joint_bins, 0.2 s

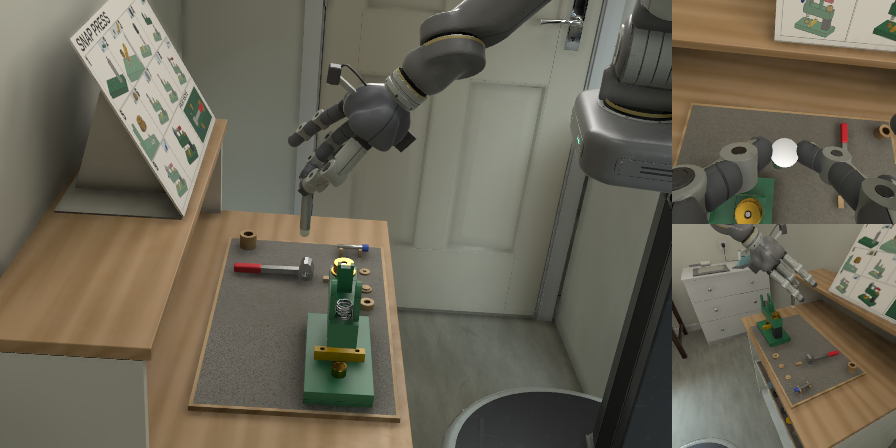R joints -85 34 -49 118 -2 6 126, 576 348 1037, 64 9 -76, 19 -98 5, 17, tips 0 -21 175, 30 95 177, 0 19 178, -30 94 176. Torso joints 812. Camera 389 1464 1546, 11 -88 -46, -98 -17 7

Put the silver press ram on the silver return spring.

97 136 110 117 130 154 134 3 128 128 128 128 128 128 128 128 128 128 128 128 128
